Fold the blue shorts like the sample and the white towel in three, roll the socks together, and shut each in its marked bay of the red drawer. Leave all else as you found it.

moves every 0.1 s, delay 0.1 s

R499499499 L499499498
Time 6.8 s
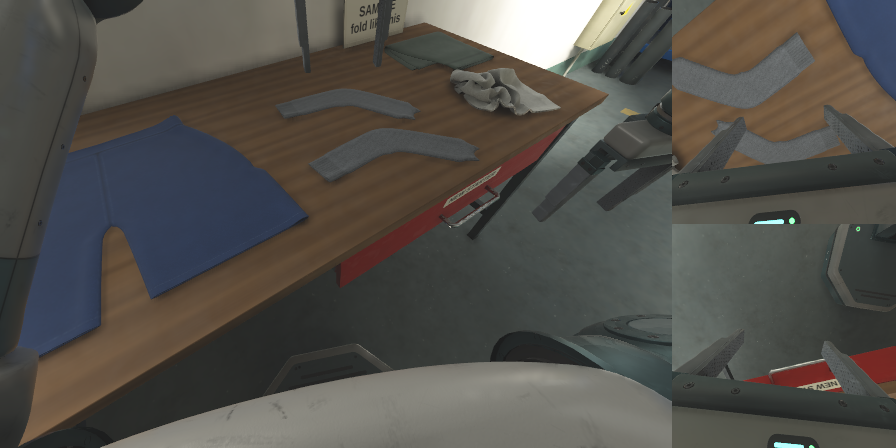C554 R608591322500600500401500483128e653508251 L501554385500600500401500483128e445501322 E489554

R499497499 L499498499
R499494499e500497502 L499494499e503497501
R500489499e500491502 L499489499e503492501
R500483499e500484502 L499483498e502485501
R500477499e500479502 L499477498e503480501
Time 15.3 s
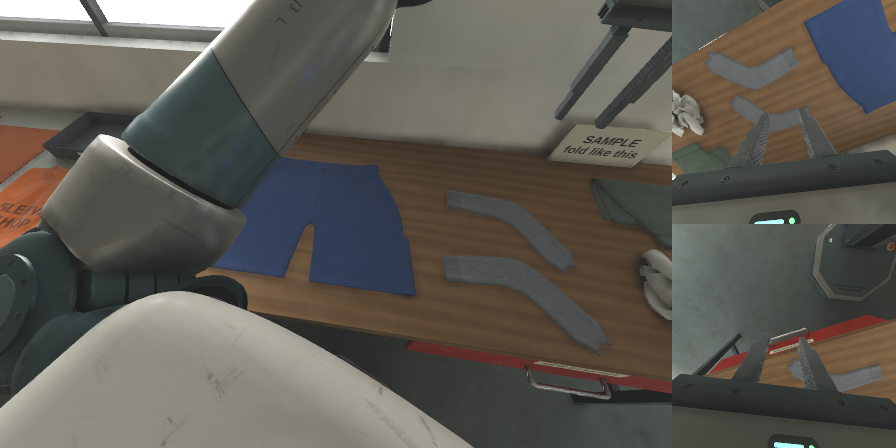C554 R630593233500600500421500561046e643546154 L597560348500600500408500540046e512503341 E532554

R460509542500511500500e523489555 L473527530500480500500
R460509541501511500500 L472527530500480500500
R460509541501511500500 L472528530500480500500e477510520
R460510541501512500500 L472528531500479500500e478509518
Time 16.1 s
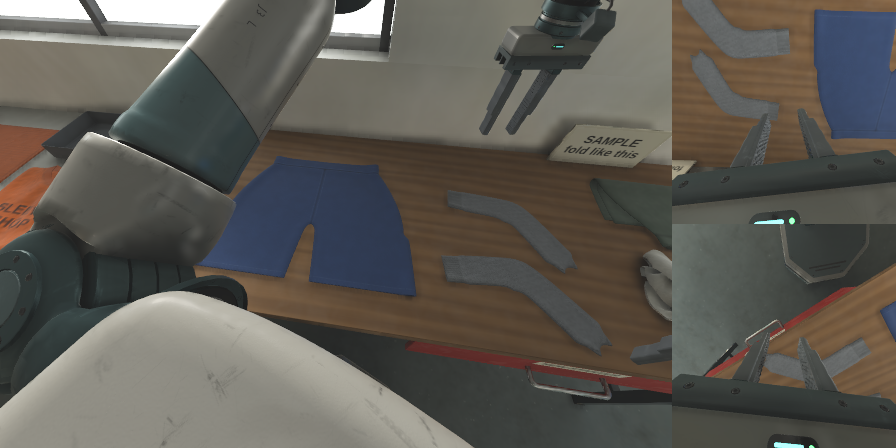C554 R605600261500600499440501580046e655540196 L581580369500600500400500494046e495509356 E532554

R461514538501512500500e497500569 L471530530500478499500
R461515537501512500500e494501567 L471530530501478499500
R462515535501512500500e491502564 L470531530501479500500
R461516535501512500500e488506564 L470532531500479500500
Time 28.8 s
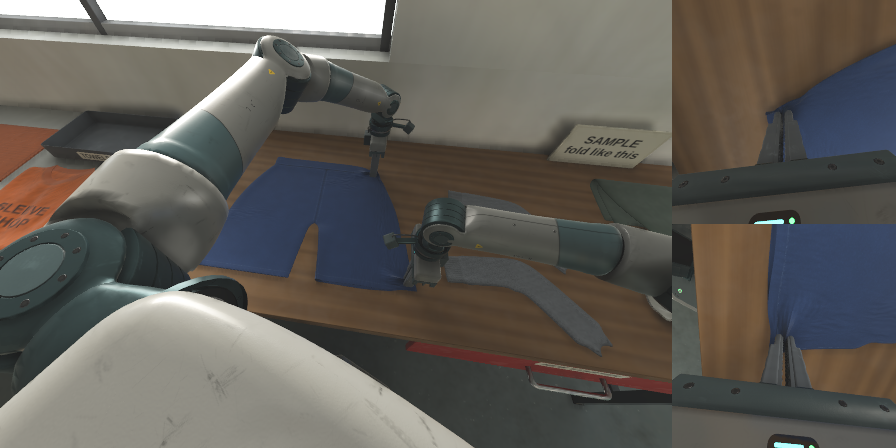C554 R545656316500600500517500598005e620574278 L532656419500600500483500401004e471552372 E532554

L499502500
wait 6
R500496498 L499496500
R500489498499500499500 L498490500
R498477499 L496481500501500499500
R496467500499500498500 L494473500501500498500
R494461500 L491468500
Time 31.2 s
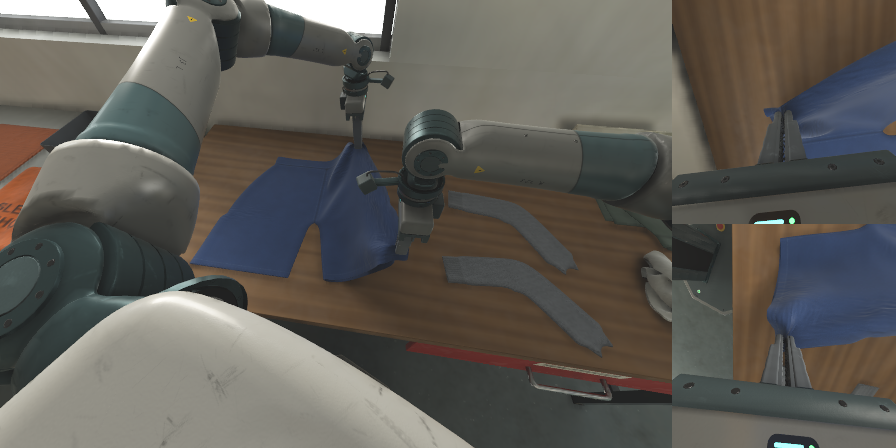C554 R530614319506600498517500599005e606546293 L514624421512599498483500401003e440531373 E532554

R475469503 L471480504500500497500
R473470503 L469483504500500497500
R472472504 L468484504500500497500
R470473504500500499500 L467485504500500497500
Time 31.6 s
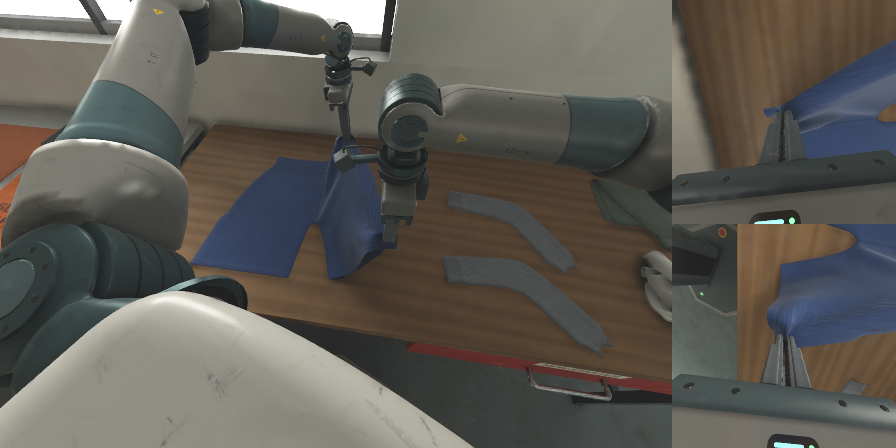C554 R523605321508600498517500599005e597539298 L505619422516599497483500401003e430530371 E532554

R470475503 L467487504500500497500
R474479503 L471490503500499497500
R479484501 L477493502
R488491500 L486495501
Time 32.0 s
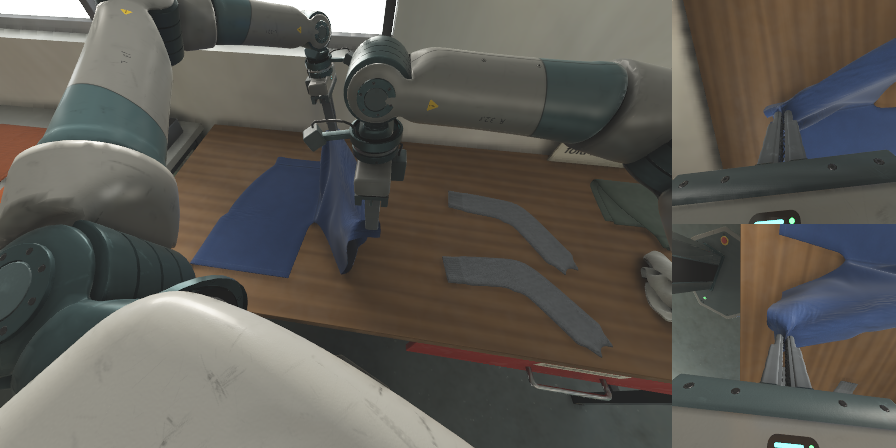C554 R513598323509600498517500599005e588534301 L495616424519598497483500401003e420530369 E532554

R495495499
hold
hold
hold
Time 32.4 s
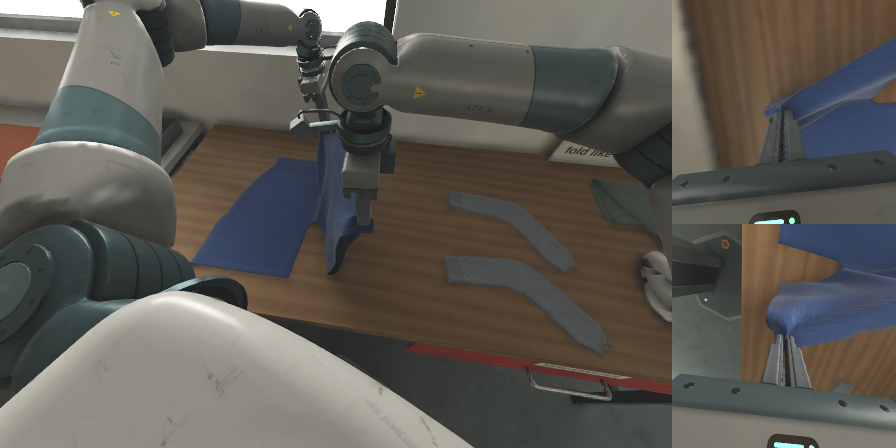C554 R511596323509600499517500599005e587534302 L493615424520598496483500401003e419530369 E532554

hold
hold
hold
hold
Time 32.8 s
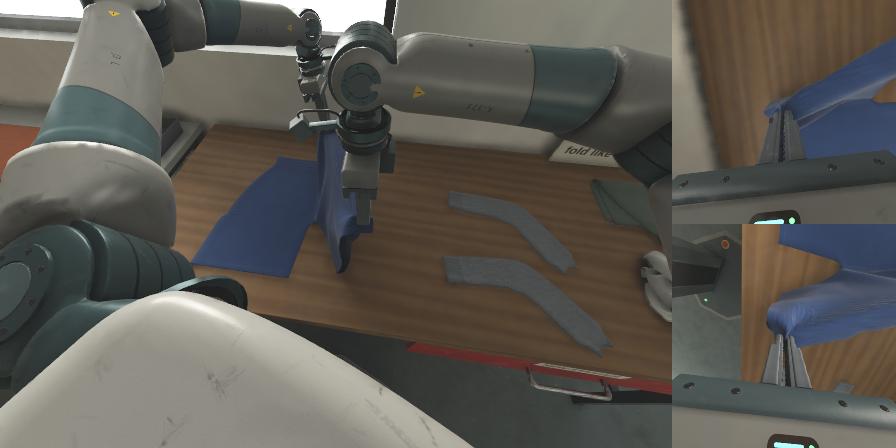C554 R511596323509600499517500599005e587534302 L493615424520598496483500401003e419530369 E532554

hold
hold
hold
hold
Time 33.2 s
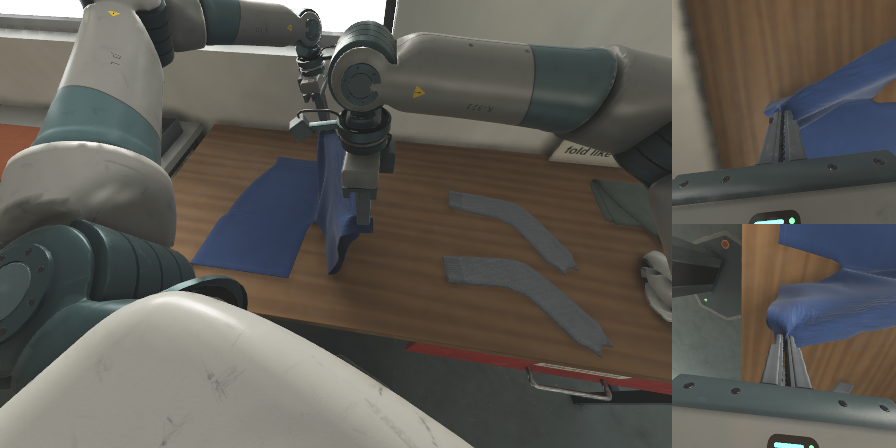C554 R511596323509600499517500599005e587534302 L493615424520598496483500401003e419530369 E532554

hold
hold
hold
hold
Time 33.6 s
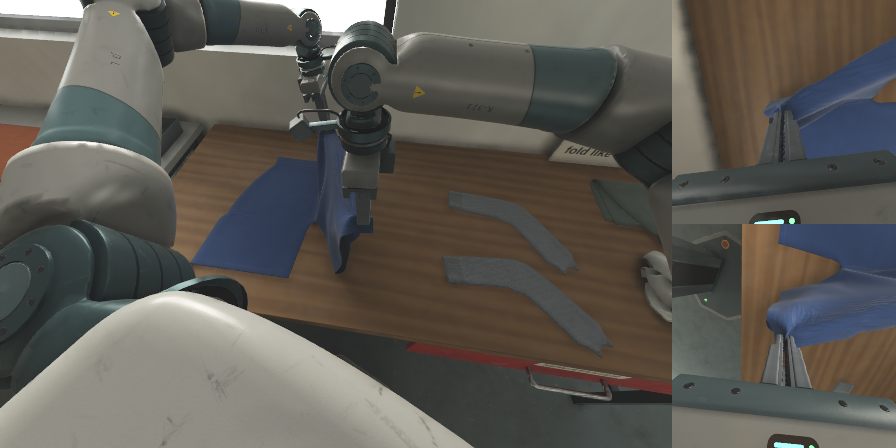C554 R511596323509600499517500599005e587534302 L493615424520598496483500401003e419530369 E532554

hold
hold
hold
hold
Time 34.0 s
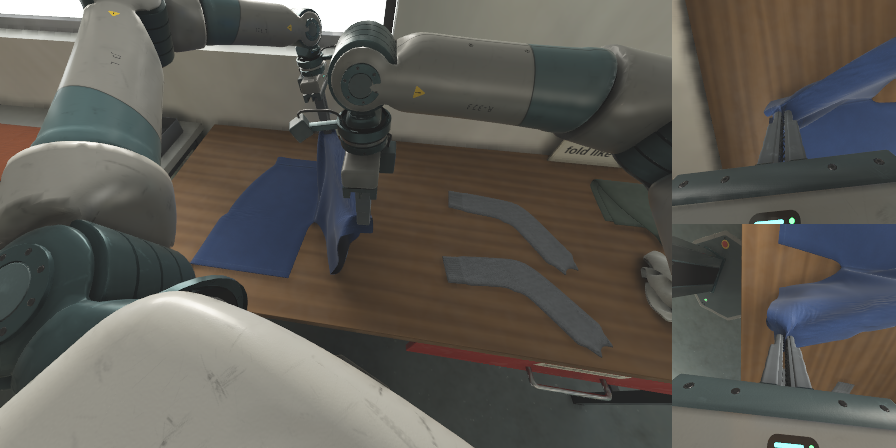C554 R511596323509600499517500599005e587534302 L493615424520598496483500401003e419530369 E532554

hold
hold
hold
hold
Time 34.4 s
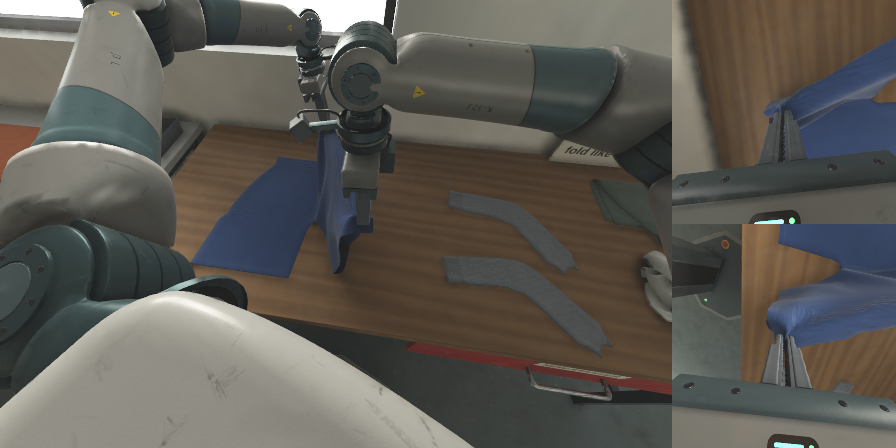C554 R511596323509600499517500599005e587534302 L493615424520598496483500401003e419530369 E532554

hold
hold
R492496502 L497498500501500499500
R484492505e482494505 L494497499501500498500
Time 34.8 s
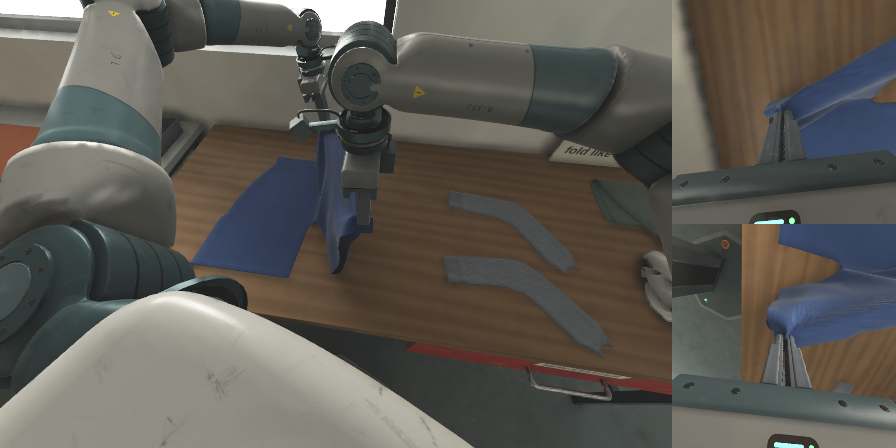C554 R511596323509600499517500599005e586533302 L493615424520598496483500401003e419530369 E532554

R476488508e475483505 L491496499
R475487508e474475503 L490496499500501498500
R482490506e482479501
Re491489500 L497497498500500499500
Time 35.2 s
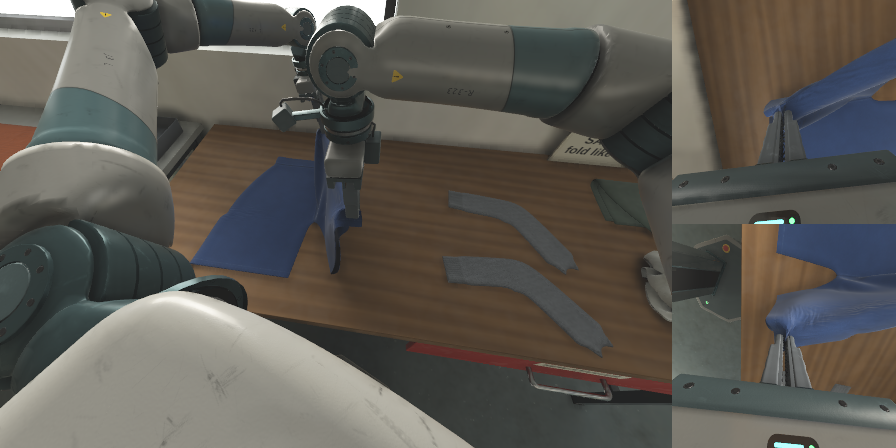C554 R503592326509600498517500599005e578526303 L490614424522597496483500402003e416531368 E532554

hold
hold
hold
hold
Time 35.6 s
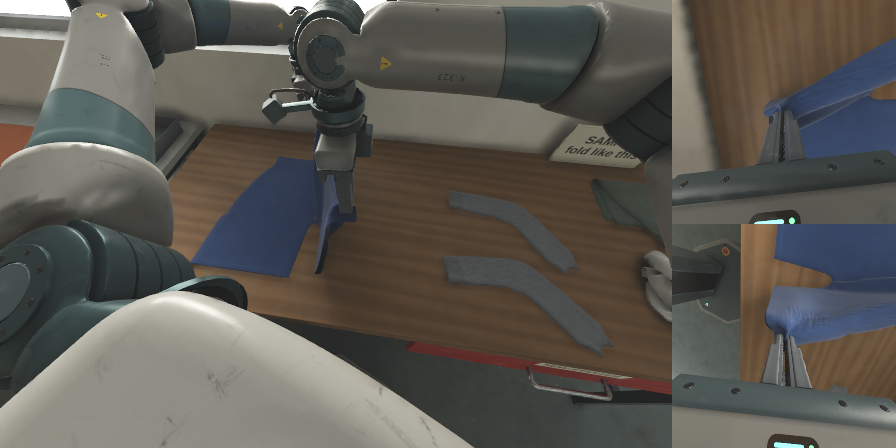C554 R503592327509600498517500599005e578525303 L490614424522597496483500401003e415531367 E532554

hold
hold
L500499499
hold
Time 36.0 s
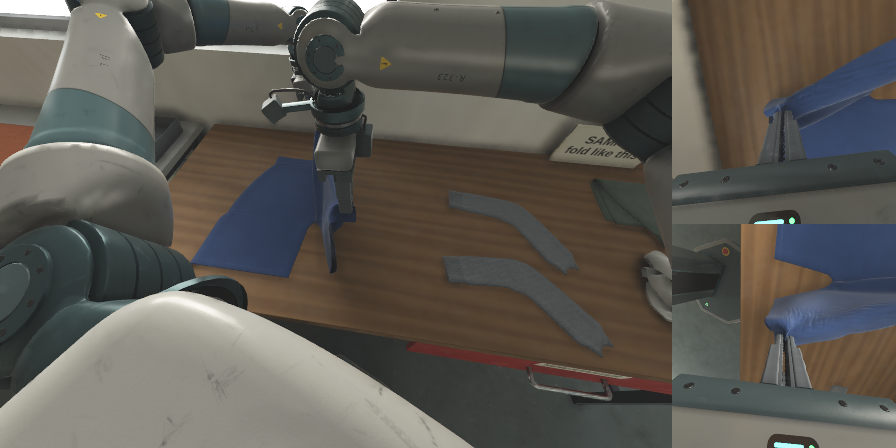C554 R503592327509600498517500599005e578525303 L490614424523597496483500401003e415531367 E532554

hold
hold
hold
L500498498
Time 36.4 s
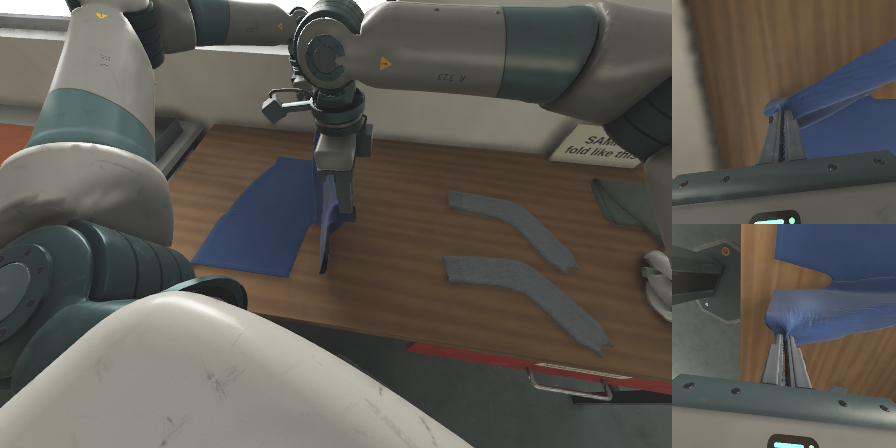C554 R503592327509600498517500599005e578525303 L490614424522597496483500401003e415531367 E532554

hold
hold
L501498498
R501499498 L502498498 B500501500
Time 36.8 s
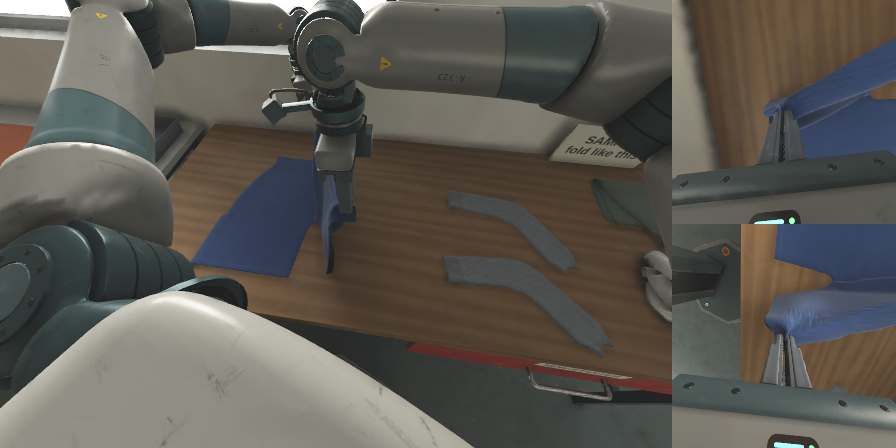C554 R503592327509600498517500599005e578525303 L490614424522597496483500401003e415531367 E532554

R503499497 L503498498e506498502 B500502501
R504499497 L504498498 B500503501
R505499497500501500500 L506499497 B499503502
R506499496 L508499496500501500500 B499504502
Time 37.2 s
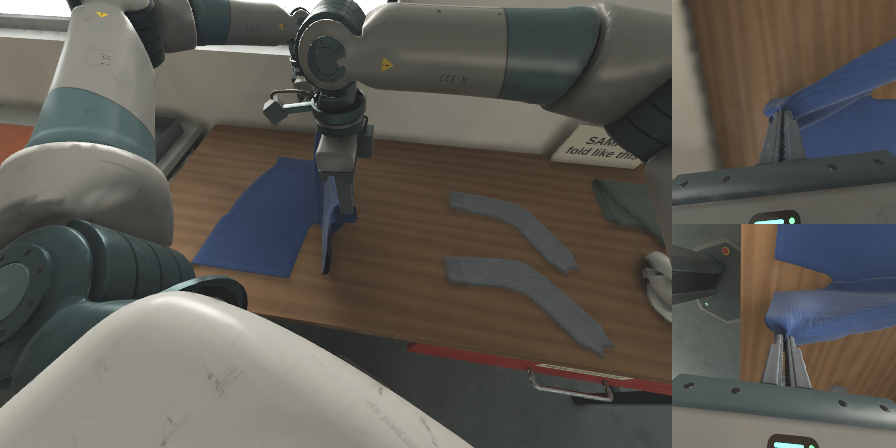C554 R503592327509600498517500599005e578526303 L491615424522597496483500401003e416530368 E532554

R508499495 L509498495 B499505502
R509498495 L510498495 B500506502
R510499495 L512498496 B499507502
R511499494500501500500 L514499495 B499508503
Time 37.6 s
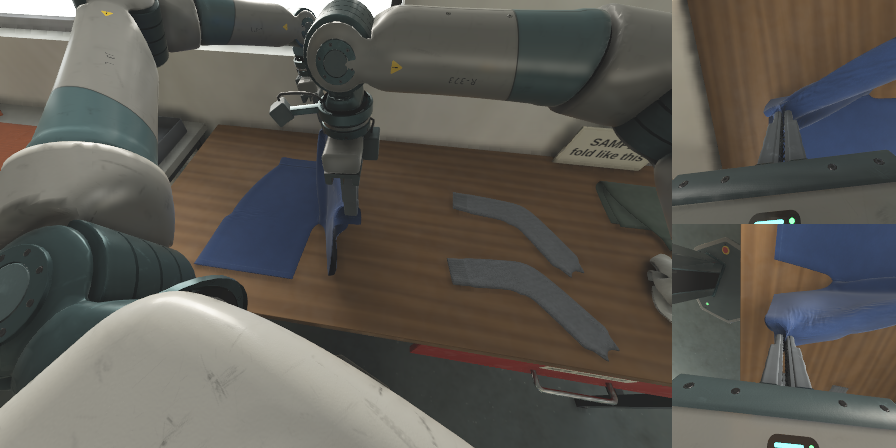C554 R506592326509600498518500598005e581526302 L494615423522597496482500402003e418530368 E532554

R512499493 L515498494501501500500 B499508503
R513498493 L516498493 B499509504
R515499493 L518498493 B498510504
R516499492500501500500 L519498493500501500500 B498511504
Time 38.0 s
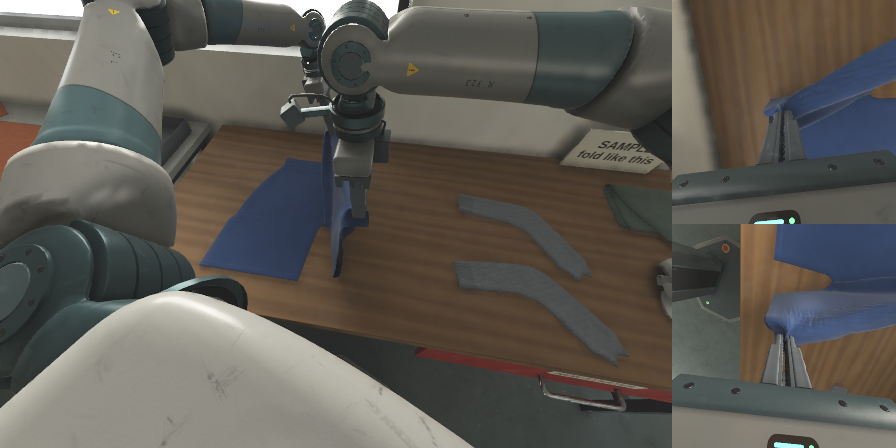C554 R510592324509600498519500598005e585526301 L498614421522597496481501402003e420530369 E532554

R516499492 L519499493 B499511504
R517499491499501500500 L521498492500501500500 B499511505
R519499491499501500500 L522499492500501500500 B498512505
R520499490500502500500 L523498491e519498504 B498513505
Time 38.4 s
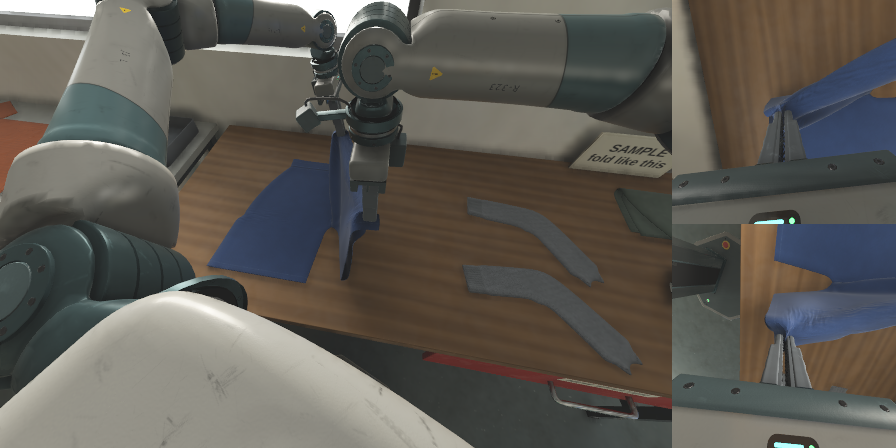C554 R515592322509600498520501598005e590526299 L505615419522597496480500402003e424529370 E532554

R520498489 L524498490500502499500e521497504 B498514505
R520498490 L525498490e521498504 B498514506
R521499490500501500500 L527498490 B498515506
R522499489499501500500 L527498490501501500500 B498515506
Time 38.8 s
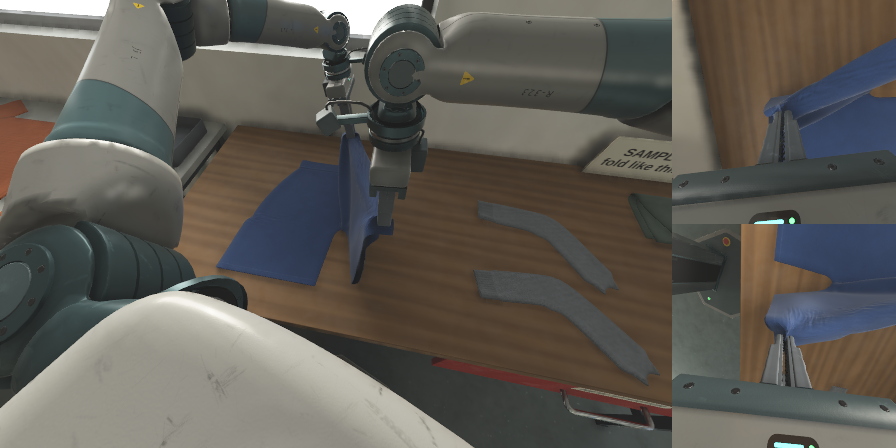C554 R522592319509600498521500598005e597526296 L513615417523597495479500402003e430528371 E532554

R523499488499502500500 L528498489501502500500 B498515506
R524499488 L528499488 B498516506
R525499487500502500500 L529498488500502500500 B498517506
R525499487 L529499488 B498517507
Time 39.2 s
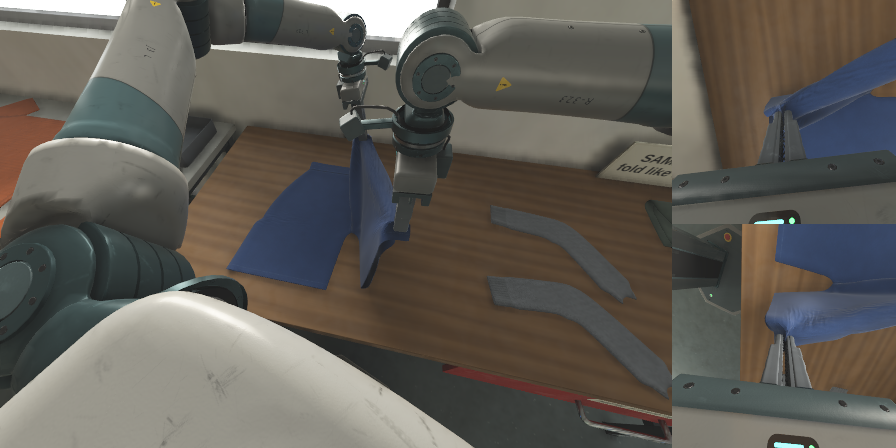C554 R529592316508600497523501597005e604526292 L522614413522597496477501403003e436528372 E532554

R524499487500502499500 L530499488 B498517507
R525499487 L531499487500501500500 B498517507
R526499487500502500500 L532498486500502500500 B497517507
R526499486500502500500 L531498487 B497517507
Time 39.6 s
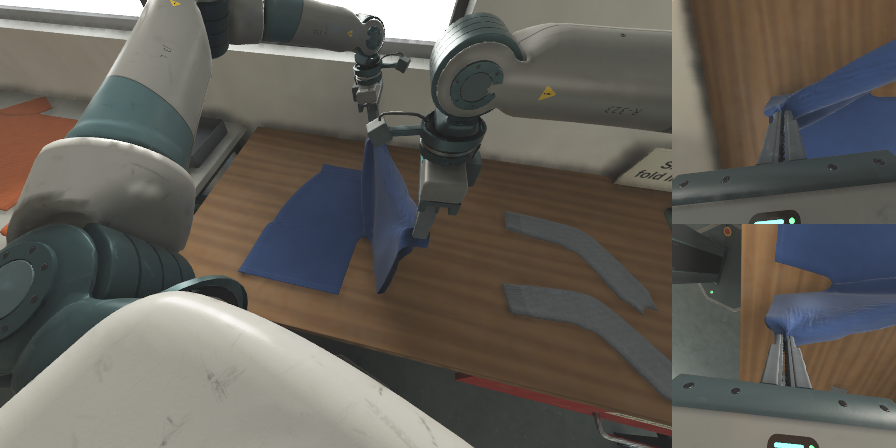C554 R538592311509600497525501597005e612527286 L533615409522597495475500403003e445528372 E532554

R526499485 L532498486500502500500e530498499 B498518507
R526499485500502500500 L532498486e531499499 B498518507
R526499486 L532499487501502499500 B498518507
R526499486500502500500 L531499486 B497518507
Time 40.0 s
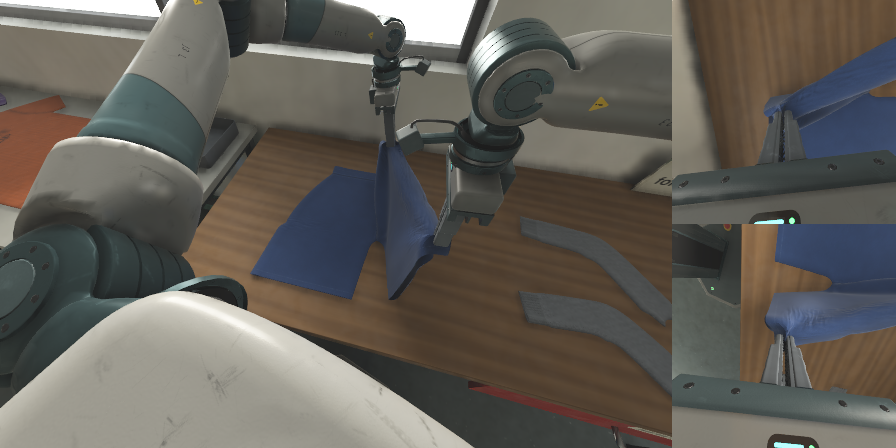C554 R546592307508600497527501596005e619527280 L542614405522597494474500404003e453527372 E532554

R526499485 L531498485501502500500 B498518507
R525499485500502499500 L531498485500502500500 B497518507
R525499485 L532498485 B498518507
R526499485500502500500e521501476 L531499486500502500500 B497518507
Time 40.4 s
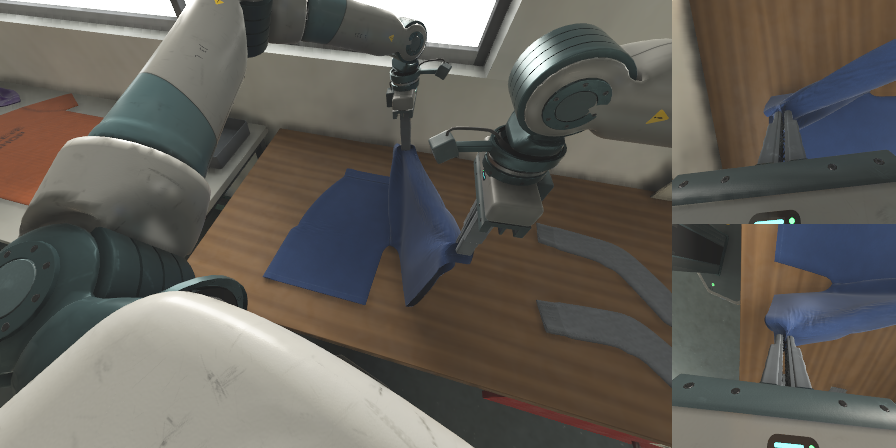C554 R554592303509600497528500596005e626528273 L552614401522597494471501404003e461527372 E532554

R525499485500502500500 L531499485 B498518507
R525499485 L530499485 B498518507
R524499485500502500500 L530498485500501500500 B498517507
R524499486 L529499486500502500500 B497517507
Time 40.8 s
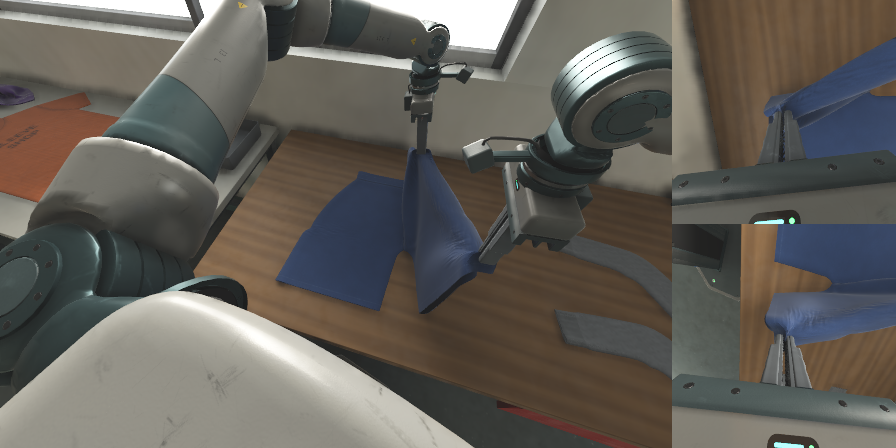C554 R563592298508600497530500595005e634528264 L564614396522597493470500405003e472528370 E532554

R523499485500502500500 L529498486 B497516507
R522499485 L528498486501502499500 B498516506
R522499486 L527498486e528504493 B498516506
R522499487500501500500 L526499486e528502492 B498516506
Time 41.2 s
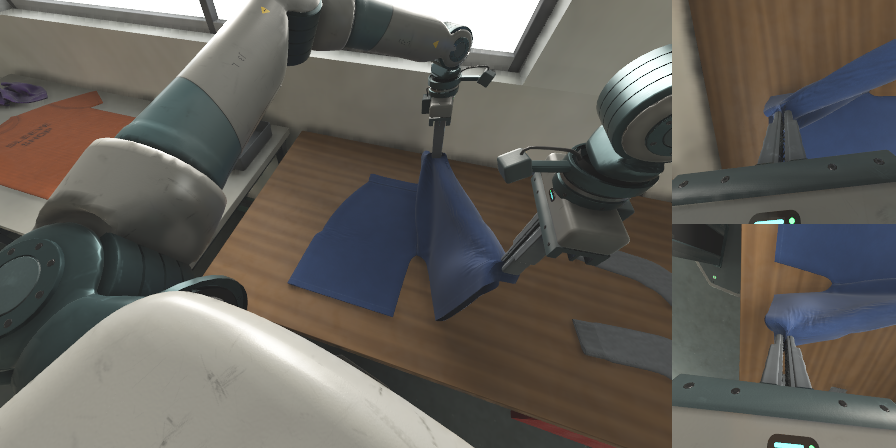C554 R571592293508600497532500595005e640530256 L573614391522597493468501405003e480529368 E532554

R520499487500502500500 L524499487500501500500 B498515506
R519499487 L524499487 B498514506
R518499487 L523499487500502500500 B498514506
R518499488500501500500 L522499488 B498513505
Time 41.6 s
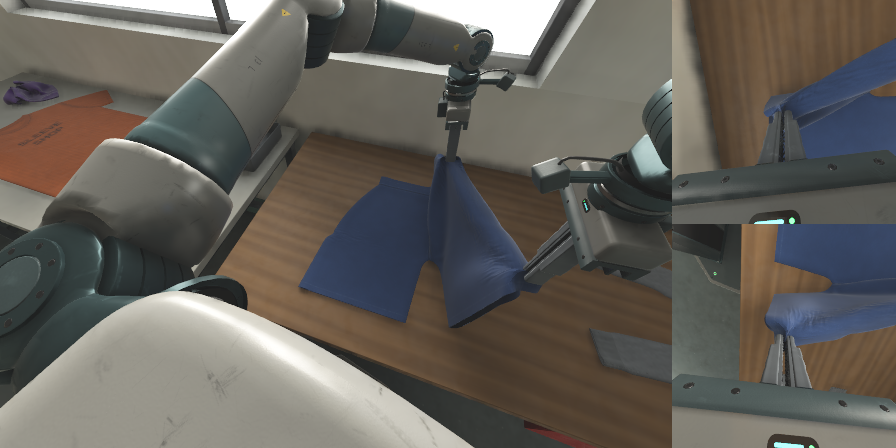C554 R577592290508600497534500594005e643531248 L581614388521597493467500406003e487529365 E532554

R517499488 L521498488 B499513505
R516499489500502499500 L520499489 B499512505
R515499489e509501480 L519499489500501500500 B499512505
R514499490e507500482 L517499490 B498511504
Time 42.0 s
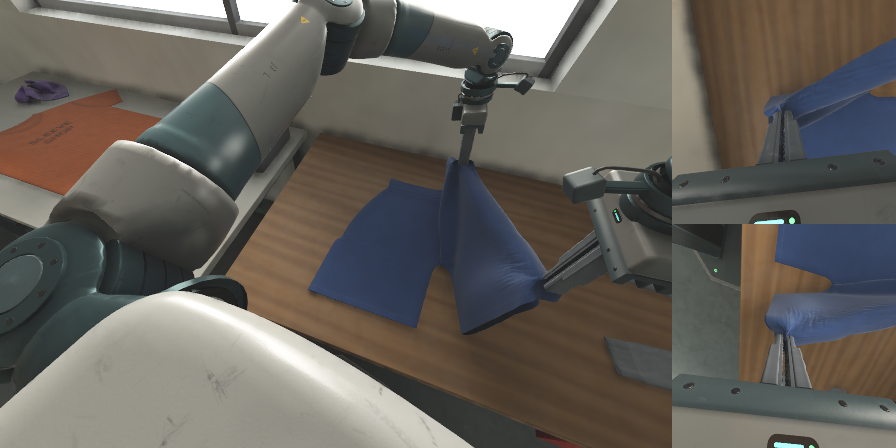C554 R583592286508600497535500594005e647532240 L589614384521597492465500406003e495531362 E532554

R513498490500501500500 L516498490501502499500 B498510504
R512498491 L515498491 B499509504
R511499491 L514499491 B499509504
R510499493499501500500 L513500493 B499508503
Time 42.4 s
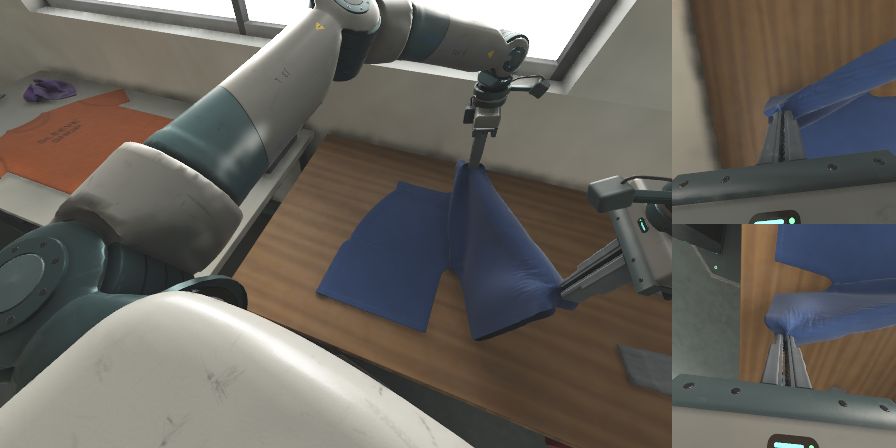C554 R588592283508600497536500593005e649532234 L594614381522597493464501407003e499532360 E532554

R509499494 L511500493 B499507502
R507498494 L510498494500501500500 B499506502
R507499494 L509498494 B499506502
R505499495 L507498495 B499505502
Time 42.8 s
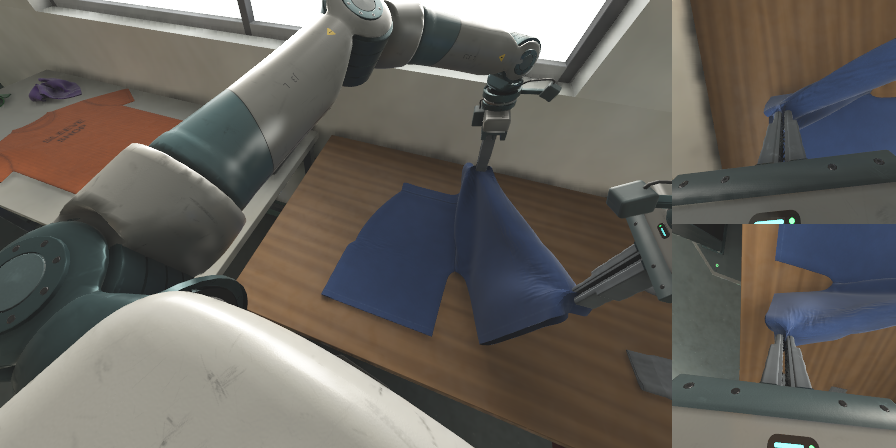C554 R591592281508600496536501593005e650533231 L598614379522597492463501407003e503533358 E532554

R504499496501501500500 L505498495 B500504502
R503499497 L504499497 B500503502
R502499497 L503499497 B500502501
B500502500
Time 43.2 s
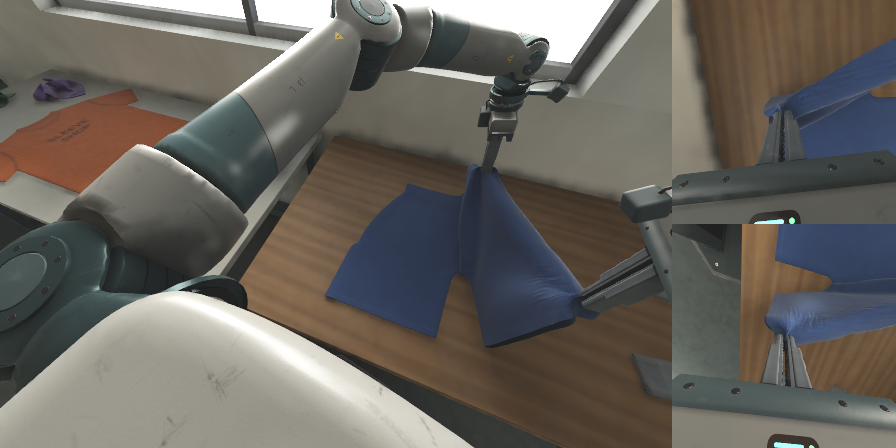C554 R593592280508600496537500593005e651533228 L600614378521597492463501407003e506533357 E532554

hold
hold
hold
R499499499
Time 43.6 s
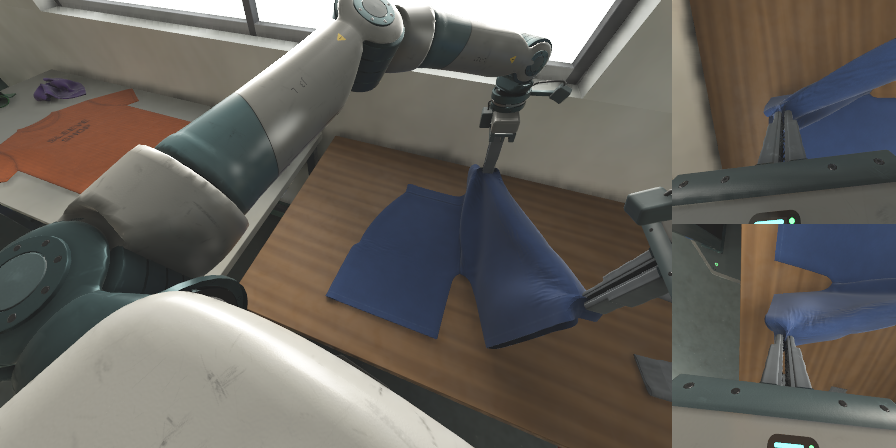C554 R593592280508600497537500593005e651533227 L601614377521597492463501407003e506533356 E532554

hold
hold
hold
hold
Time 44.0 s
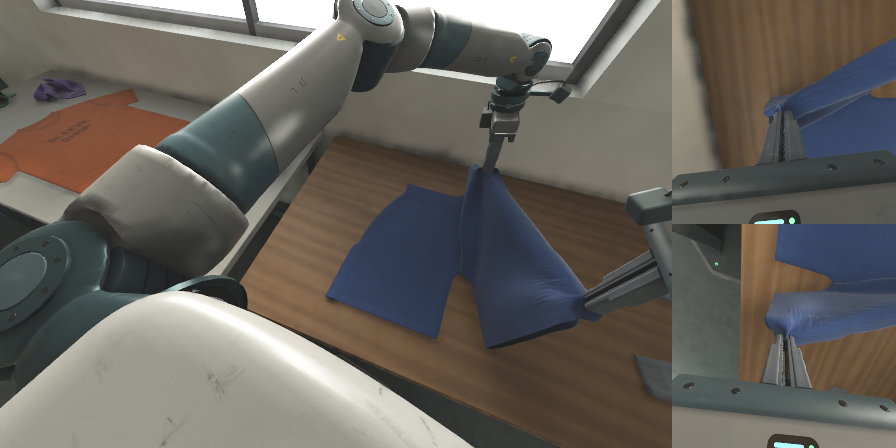C554 R593592279508600497537500593005e651533227 L601614377521597492463501407003e506533356 E532554

hold
hold
R493495501 L495499500
R486491504500500499500 L492499501500500499500
R476487508499500498500 L487499504499500498500
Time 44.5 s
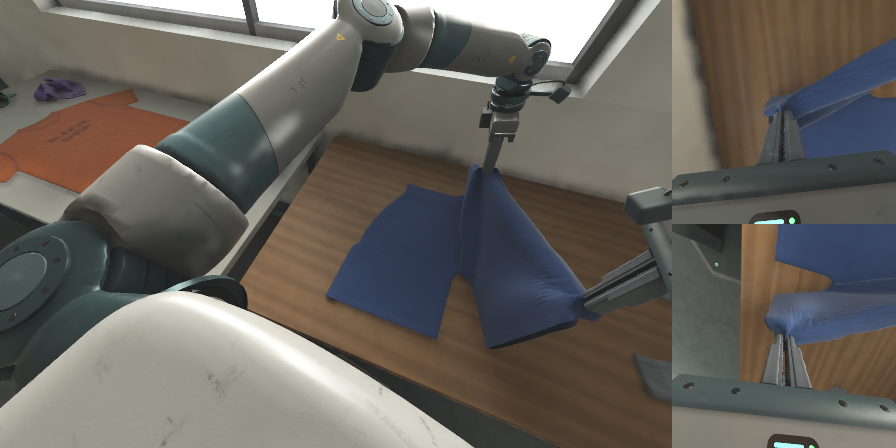C554 R592591280508600497537500593005e651533229 L600614377521597492463501407003e504533357 E532554

R468485510499500497500 L483500506499500497500
R463485512499501497500 L480501508498501497500
R460486513499501497500 L480501507498501497500
R460489513499501497500 L481502507498501497500
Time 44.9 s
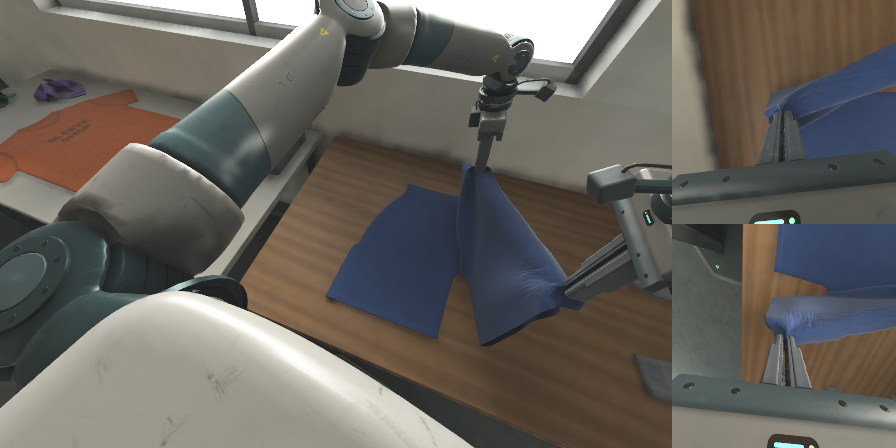C554 R581587284511599495538500593005e645527243 L595615380524596490462500407003e498533361 E532554

R459491513499500497500e470482548 L481502506499500497500
R459493513499500497500e469483546 L481503506499500497500
R459496514499500497500e467486545 L481503506499500497500
R459498514e465490543 L481504506498501497500
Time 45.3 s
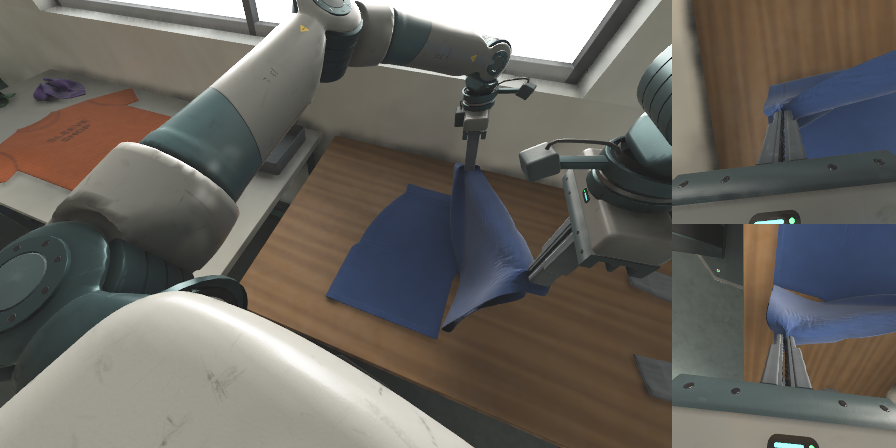C554 R567585289516599494538500592005e635521259 L588616382528595489462500408003e490533365 E532554

R459501514499500498500 L483505506498501497500
R459504513499500498500 L483506506499500497500
R460506513499500498500 L484506506499500497500
R460509513499500498500 L485507506499500497500
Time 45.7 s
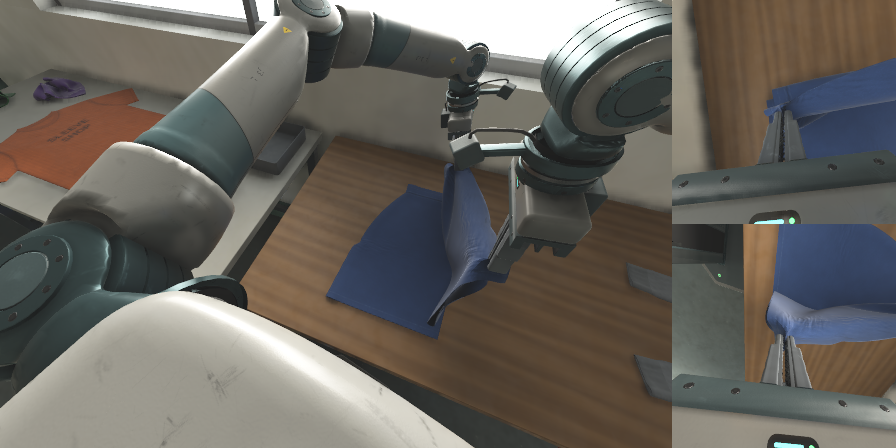C554 R555586294518598492538500592005e623518273 L584618384531594487462500408003e483535368 E532554

R461511513500500498500 L485507506499500497500
R461513513500500498500 L486508505499500497500
R462515513500500498500 L486508505
R463516513499500498500 L486509505499500498500
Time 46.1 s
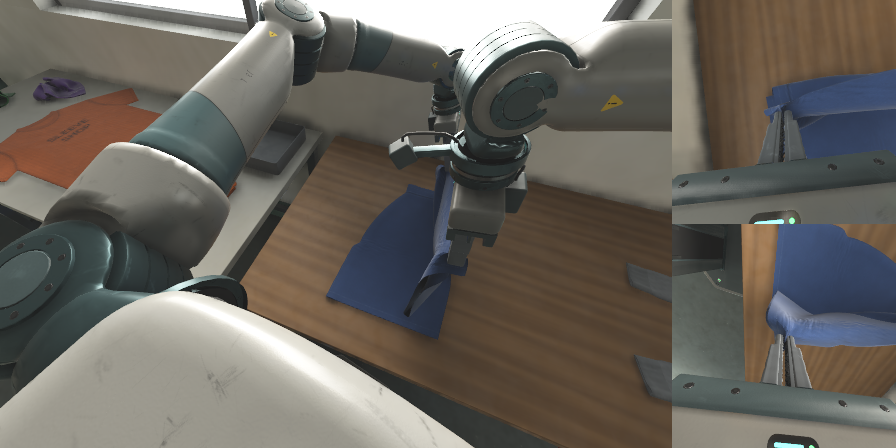C554 R541591299521597491538500592005e610519285 L579622387534593486461500408003e477538370 E532554

R464517512 L486510505499500497500
R465518512500500498500 L486511505499500497500
R465520511500500498500 L487511505499500497500
R466522511500500498500 L487511505499500497500
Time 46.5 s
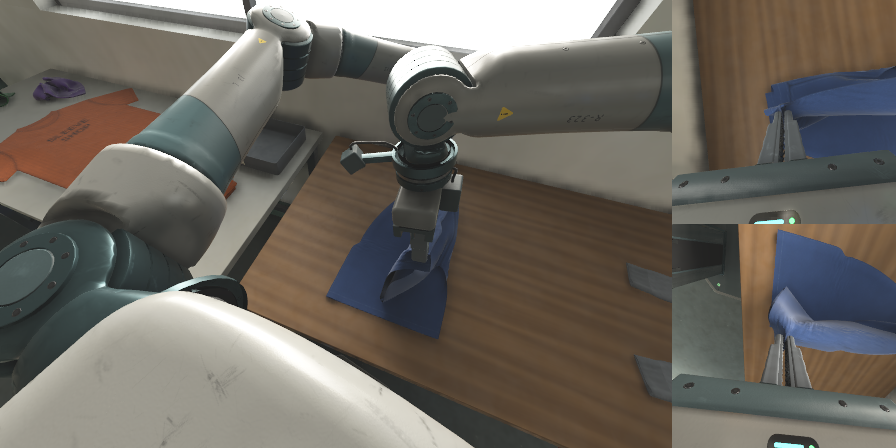C554 R529597304524597490538500592005e597523294 L574626389537592484461500408003e472541372 E532554

R467524510e465514519 L488512504499500497500
R469527509500500499500 L488513504499499497500
R471529509 L490513504499500497500
R473531508 L490513504499500497500
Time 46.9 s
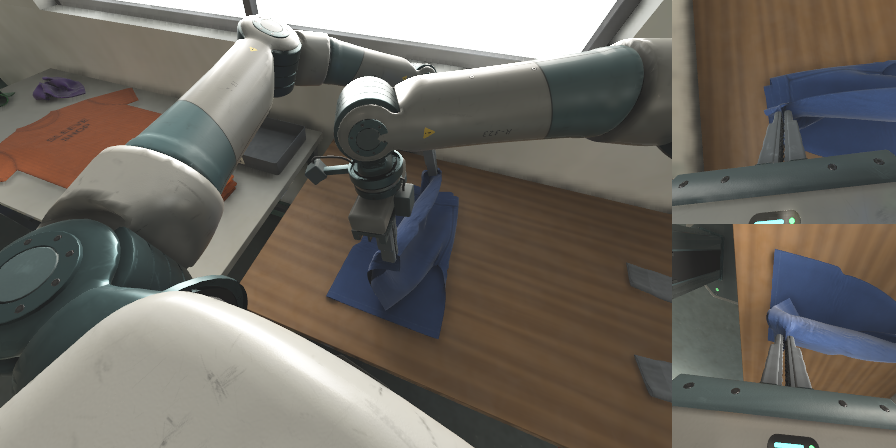C554 R520605307525596489538500592005e586527301 L571630391540590483462500408003e467545373 E532554

R474531508500500500500 L490513504499500497500
R475533507 L491513504
R476534507 L491514503499499497500
R478535506500500500500 L491514503499499497500
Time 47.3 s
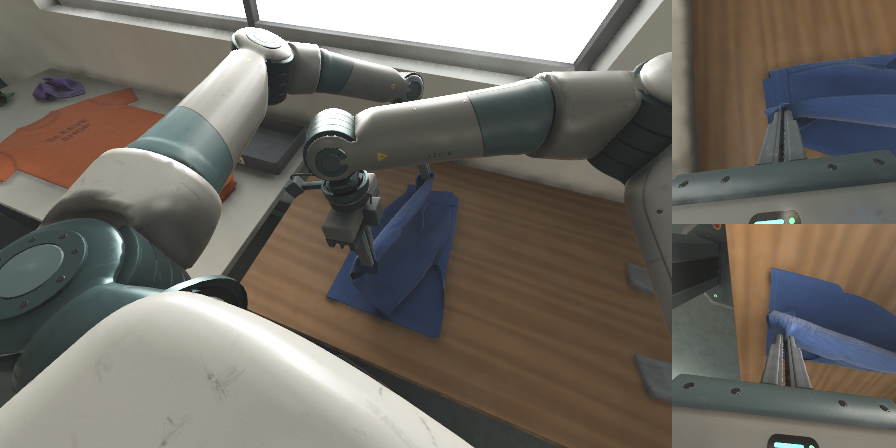C554 R512616311526596489538500592005e576535305 L568635392542589482461500408003e463549373 E532554

R479536505 L492514503499500497500e493513500
R480536505500500499500 L492515503499500497500
R482537505 L493516503500500497500
R483538504 L492517503500500497500
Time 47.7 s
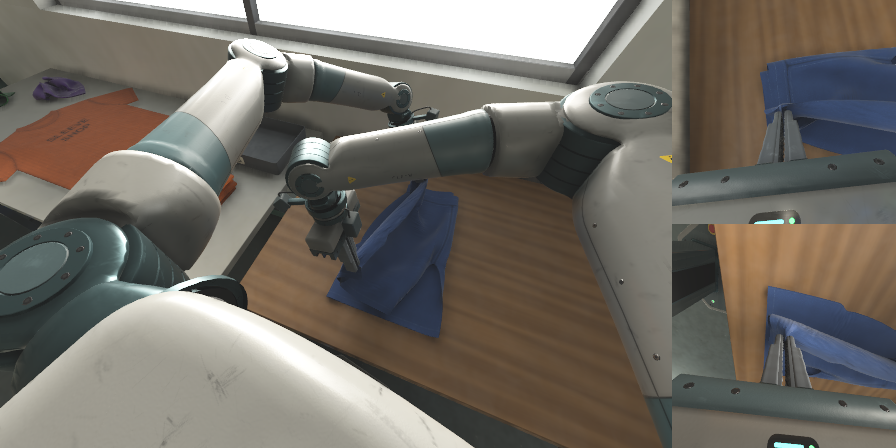C554 R505629313527595489539500592005e568543308 L565640394546587481461500408004e460553374 E532554

R484539503500500500500 L493517503
R486540503 L493517503499499498500
R487539502500500500500 L494517502499499498500
R490534501 L495516502
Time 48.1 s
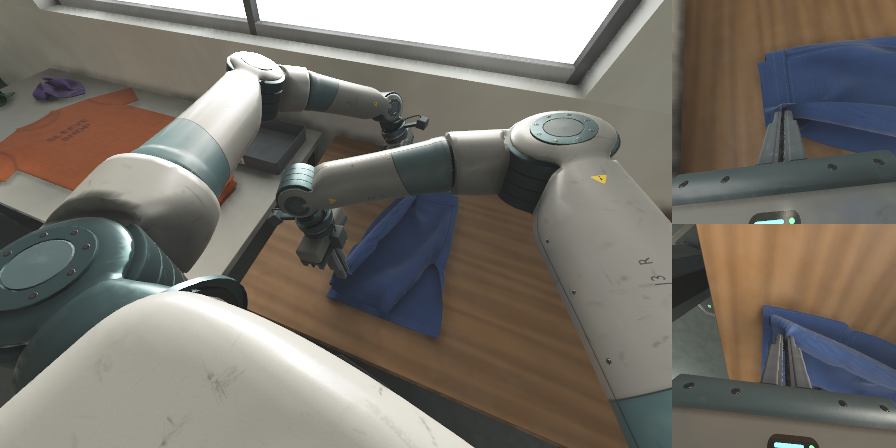C554 R501642315528595488539500592005e561552309 L562646395548586480461499408004e458559373 E532554

R493527500500499500500 L497512501500500498500
R497516499 L499507500
R499507498
hold
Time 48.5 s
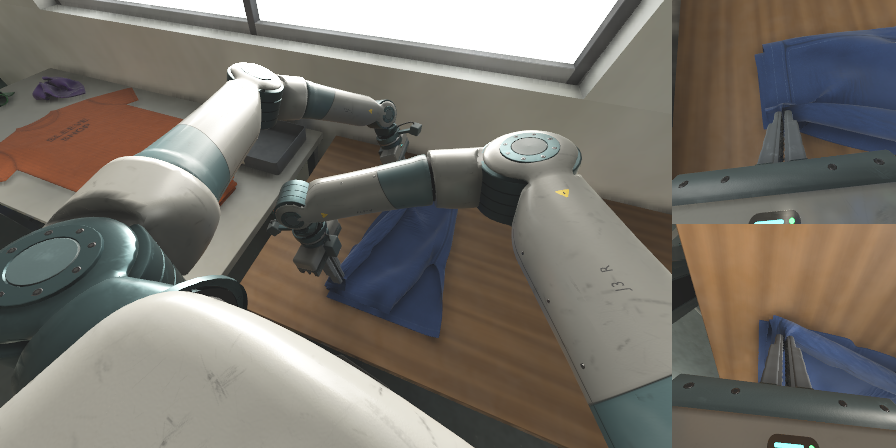C554 R499649316529595489538499592005e558557309 L561650395549585479461500408004e457562373 E532554

hold
hold
hold
R504493496499500500500 L504494498
R509487494 L508490496
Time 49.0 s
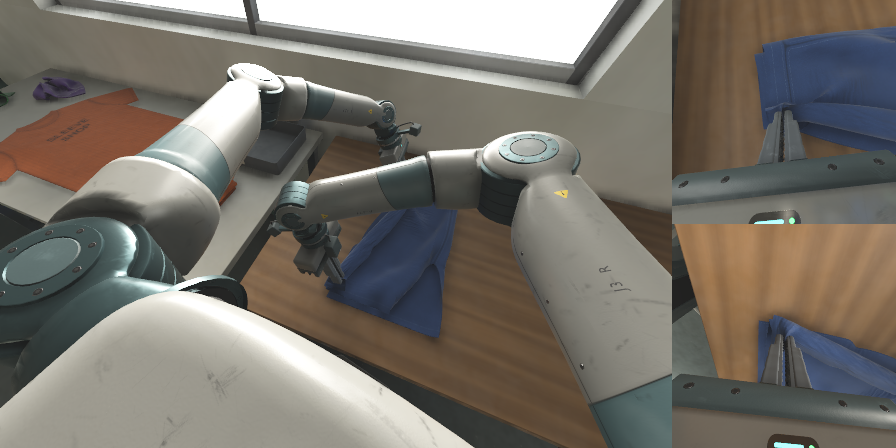C554 R500649315529595489538499592005e559557309 L561650395549585479461500408004e457562373 E532554

R517478491 L513483494
R523471488499500499500 L516479493501499500500
R528466487 L518476492
R529465486498501499500 L519475491
